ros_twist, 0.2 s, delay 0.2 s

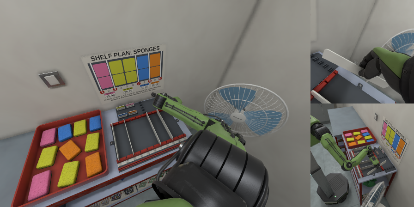R 374 -560 111, 9 -24 -97, -31 -93 20, 0, tips 15 41 124, 23 54 125, 6 56 124, -11 43 56. Base. Head -49 46. Camera 103 -61 716, 46 -52 -72, -75 -66 0

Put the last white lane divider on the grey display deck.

twist: {linear: {x: -0.037, y: 0.029, z: -0.090}, angular: {x: 0.25, y: 0.25, z: -0.40}}
gripper: {position: 0.000}
thumb: {thumb_x: 0.000, thumb_y: 0.000, thumb_z: 0.000}
index: {index_x: 0.000, index_y: 0.000, index_z: 0.000}
middle: {middle_x: 0.000, middle_y: 0.000, middle_z: 0.000}
ring: {ring_x: 0.000, ring_y: 0.000, ring_z: 0.000}
cmd_vel: {linear: {x: 0.000, y: 0.000}, angular: {z: 0.00}}
head: {pan: 0.00, tilt: 0.00}
